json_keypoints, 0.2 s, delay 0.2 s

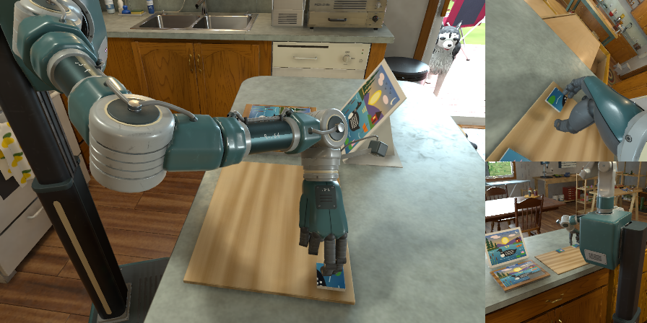R 502 -479 984, -1 0 -100, -20 -98 0, 58, tips 15 11 125, 24 83 125, 7 83 125, -10 40 66, -21 39 59. Base. Camera 287 -835 1472, 15 80 -58, 98 -20 -2
{"arm": {"points": [503.8, -478.8, 1104.3, 510.0, -440.6, 984.3, 494.3, -516.5, 984.4], "thumb": [14.7, 10.7, 124.7], "index": [23.9, 83.2, 125.3], "middle": [6.7, 83.1, 125.4], "ring": [-9.9, 40.1, 66.3], "little": [-21.1, 39.1, 59.3]}, "base": [0.0, 0.0, 0.000]}

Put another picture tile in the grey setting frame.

{"arm": {"points": [504.5, -503.0, 1099.7, 515.8, -467.3, 979.3, 489.8, -540.4, 980.2], "thumb": [14.9, 10.9, 124.7], "index": [23.9, 83.4, 125.3], "middle": [6.7, 83.3, 125.4], "ring": [-9.9, 40.2, 66.3], "little": [-20.8, 39.0, 59.3]}, "base": [0.1, 0.0, 0.000]}
